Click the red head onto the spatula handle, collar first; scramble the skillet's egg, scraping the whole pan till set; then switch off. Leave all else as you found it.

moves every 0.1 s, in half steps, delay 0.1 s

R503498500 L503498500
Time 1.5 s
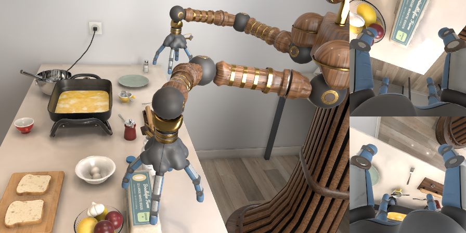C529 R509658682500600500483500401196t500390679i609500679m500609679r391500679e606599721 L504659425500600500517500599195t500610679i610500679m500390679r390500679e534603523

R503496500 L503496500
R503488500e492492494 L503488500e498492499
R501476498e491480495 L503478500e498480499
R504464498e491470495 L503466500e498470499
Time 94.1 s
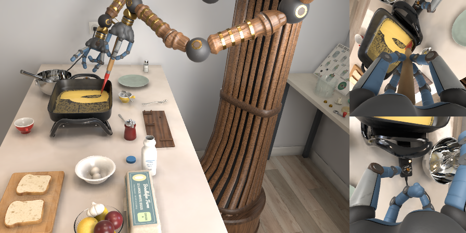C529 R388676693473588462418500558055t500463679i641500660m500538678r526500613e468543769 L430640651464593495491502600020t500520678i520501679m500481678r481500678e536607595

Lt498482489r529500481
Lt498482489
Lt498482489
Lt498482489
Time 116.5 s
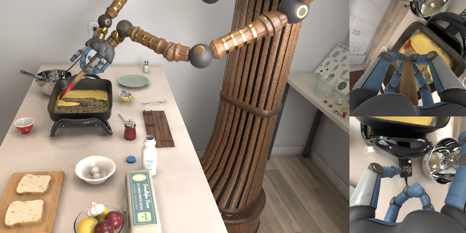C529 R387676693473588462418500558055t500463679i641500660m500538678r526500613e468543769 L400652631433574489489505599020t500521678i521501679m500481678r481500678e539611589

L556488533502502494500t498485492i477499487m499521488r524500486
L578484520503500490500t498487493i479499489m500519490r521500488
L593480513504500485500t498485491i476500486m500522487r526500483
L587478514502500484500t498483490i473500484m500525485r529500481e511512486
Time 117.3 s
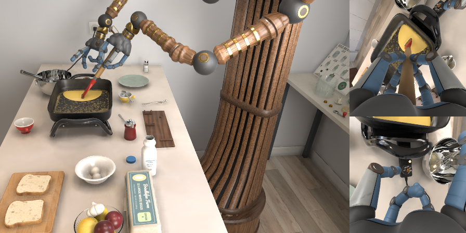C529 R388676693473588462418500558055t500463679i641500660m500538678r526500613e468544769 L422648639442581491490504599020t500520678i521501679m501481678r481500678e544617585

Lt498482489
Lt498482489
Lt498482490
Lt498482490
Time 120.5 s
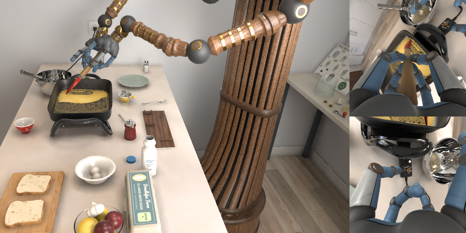C529 R387676693473588462418500558055t500463679i641500660m500538678r526500613e468544768 L404651646436576489489505599020t500520678i520501679m500481678r481500678e537609597

L585480515503500487500t498485491i475500485m500522487r526500483e512514481
L586474516503500480500t498482490i473500483m500525485r529500481e503500490
L576468513505500471500t498482489i471500482m500526484r530500480e489482504
L558466509506500466500t498482489e479466514
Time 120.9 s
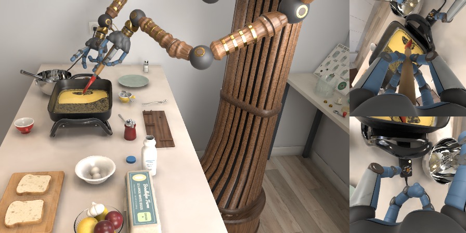C529 R388676693473588462418500558055t500463679i641500660m500538678r526500613e468543769 L422647650445583492490504599020t500521678i521501679m501480678r481500678e540614592

L540468508506500466500t498482489e473454522
L530474498506498466500t498482490r529500481
L521476479505498471500t498482489
L519478462505500481500t498482490i471499482m499526484r530500480
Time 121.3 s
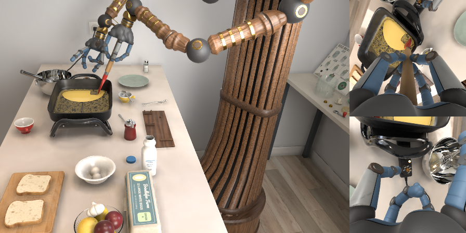C529 R387676693473588462418500558055t500463679i641500660m500538678r526500613e468544769 L430642650466594495490502600020t500520678i521501679m501480678r481500678e536607594

L520484455501500496500t498482490
L515488461499500504500t498482490r529500481
L510494480t498482489
Lt498482489
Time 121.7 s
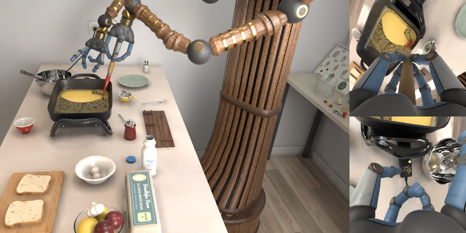C529 R388676693473588462418500558055t500463679i641500660m500538678r526500613e468543768 L433639641468595496491501600020t500520678i521501679m500480678r481500678e537607589

Lt498482490
Lt498482490
L504496501t498482490i471500482
Lt498482490
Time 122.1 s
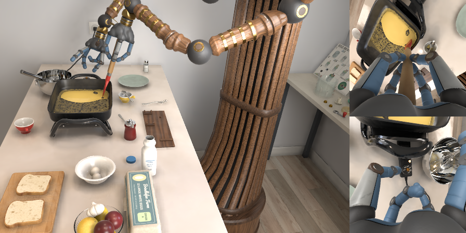C529 R387676693473588462418500558055t500463679i641500660m500538678r526500613e468544769 L433639642469595496491502600020t500520678i521501679m500480678r481500678e537607589

L505496496t498482489
L505496496t498482489
Lt498482489
Lt498482490
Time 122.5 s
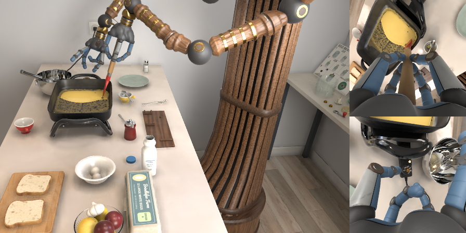C529 R387676693473588462418500558055t500463679i641500660m500538678r526500613e468543768 L433639641469595496491502600020t500520678i521501679m500480678r481500678e537607589

Lt498482490
Lt498482490
Lt498482489
Lt498482489
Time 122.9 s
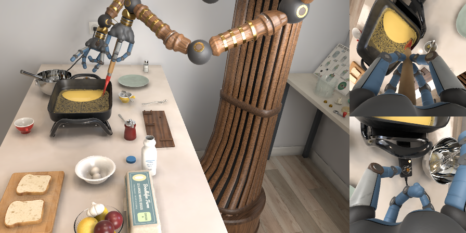C529 R387676693473588462418500558055t500463679i641500660m500538678r526500613e468543769 L433639641469595496491502600020t500520678i521501679m500480678r481500678e537607589

Lt498482490
Lt498482490
L501502498499500504500t498482490
L490516497497498518500t498482489
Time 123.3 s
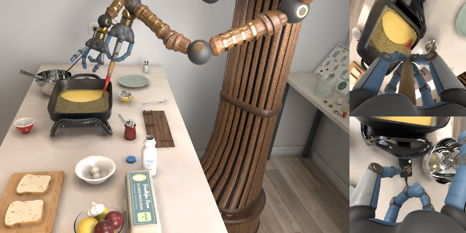C529 R387676693473588462418500558055t500463679i641500660m500538678r526500613e468543769 L433639641468595496491502600020t500520678i521501679m500480678r481500678e537607589

L478532496492496530500t498482489e519532489
L460540492490498535500t498482489e520534490
L441540488492500537500t498482490e517528498
L424536484494500531500t498482490e501508511
